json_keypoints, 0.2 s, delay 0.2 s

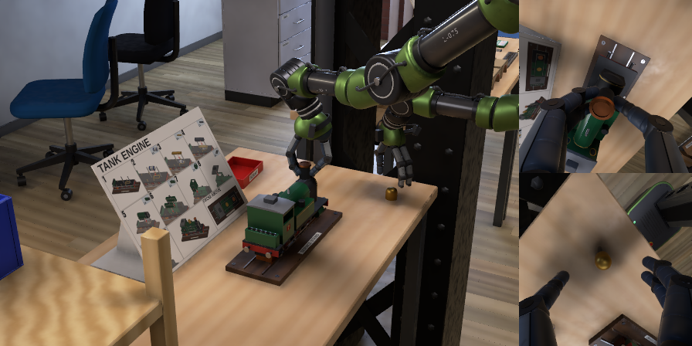R 467 -295 919, -11 8 -99, -78 61 13, 104, tips 0 -61 145, 12 59 147, -12 59 147. L 608 -49 1007, 13 5 -99, -94 -31 -14, 17, tips 0 18 145, 12 -16 146, -12 -17 146. Base. Camera -81 1423 1756, 44 -79 -42, -88 -48 -2
{"right": {"points": [480.2, -304.0, 1037.6, 515.2, -332.4, 910.4, 419.0, -256.7, 927.0], "thumb": [0.0, -61.3, 145.3], "index": [11.5, 59.4, 146.8], "middle": [-11.5, 59.2, 146.9]}, "left": {"points": [592.6, -55.8, 1126.2, 591.1, -55.2, 1004.8, 625.8, -43.6, 1010.0], "thumb": [0.0, 17.6, 144.5], "index": [11.5, -16.3, 145.9], "middle": [-11.5, -16.8, 146.3]}, "base": [0.0, 0.0, 0.000]}

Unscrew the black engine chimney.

{"right": {"points": [480.1, -303.7, 1037.7, 515.2, -332.3, 910.5, 418.9, -256.4, 927.1], "thumb": [0.0, -61.2, 145.2], "index": [11.5, 59.2, 146.5], "middle": [-11.5, 59.0, 146.6]}, "left": {"points": [606.5, -66.5, 1126.2, 607.6, -60.3, 1005.8, 612.6, -38.9, 1009.0], "thumb": [0.0, 2.7, 138.4], "index": [11.5, -6.1, 142.4], "middle": [-11.5, -3.8, 141.4]}}
